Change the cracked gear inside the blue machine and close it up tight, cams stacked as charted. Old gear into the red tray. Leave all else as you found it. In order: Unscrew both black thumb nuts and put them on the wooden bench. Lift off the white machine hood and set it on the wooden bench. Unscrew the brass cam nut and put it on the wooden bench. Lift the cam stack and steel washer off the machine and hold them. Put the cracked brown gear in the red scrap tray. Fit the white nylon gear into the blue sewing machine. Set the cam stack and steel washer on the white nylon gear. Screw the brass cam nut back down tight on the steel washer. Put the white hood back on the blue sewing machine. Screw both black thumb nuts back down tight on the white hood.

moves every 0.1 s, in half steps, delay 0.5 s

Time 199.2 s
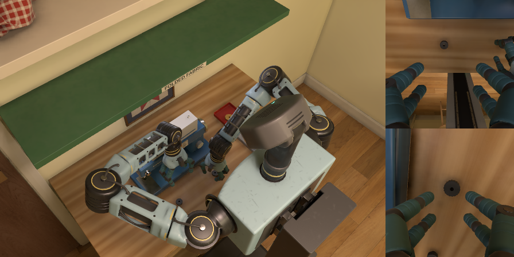C554 R522827425493600504582508444042t519471631i519529631m481529631r481471631e576731464 L488791401514598486570500571071t519544631i519456631m481456631r481544631e442712348

L506564490502460501500
L504538495
hold
hold
hold
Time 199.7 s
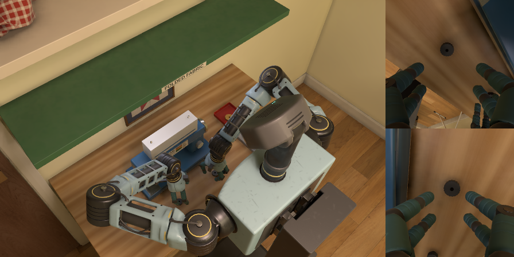C554 R522827425493600504582508444042t519471631i519529631m481529631r481471631e576731464 L491819397520598500494501600071t519544631i519456631m481456631r481544631e440725344

L501500498
hold
hold
hold
L502500501
hold
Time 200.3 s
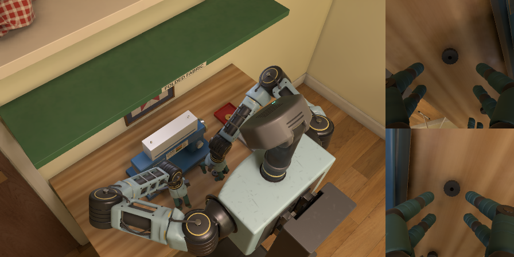C554 R522827425493600504582508444042t519471631i519529631m481529631r481471631e576731464 L491825396519598503482500598071t519544631i519456631m481456631r481544631e441730344

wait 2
R501516498i500499500m500499500 L503518497t500493500i500506500m500506500r500494500
R503534497500500503500t500506499i500490498m500491498r500509498 L503538497501500498500t500487500i500512500m500512500r500488500
R503544497t500500501i500499500m500499500r500501500 L503548497t500487500i500512500m500512500r500488500
R503542500t500508498i500487497m500488497r500512497 L501544498t500490500i500512500m500512500r500488500e510520513
R503528500t500498501i500503501m500503501r500497501 L501528498t500495500i500505500m500505500r500495500e507510511
R501514498500500500500 L501514498t500497500i500505500m500505500r500495500
Rt500496501 Lt500492498i500513497m500513497r500487497
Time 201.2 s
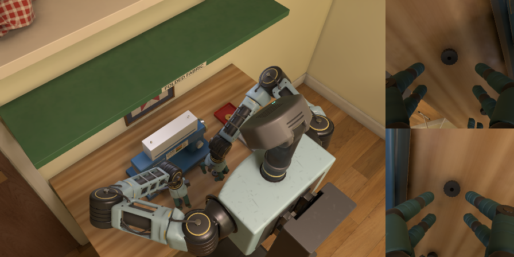C554 R522828425493600504582508444042t519471631i519529631m481528631r481471631e576732464 L491827396519598503482500598065t519540631i519459631m481459631r481541631e441730344

Lt500499500i500502499m500502499r500498499
Li500499500m500499500r500501500
Ri500502500 Lm500496501r500504501
Rt500511500i500495500m500490500r500511500 Lt500491501i500503501m500506501r500493501
R502502501 Lt500497500i500502500m500502500r500498500
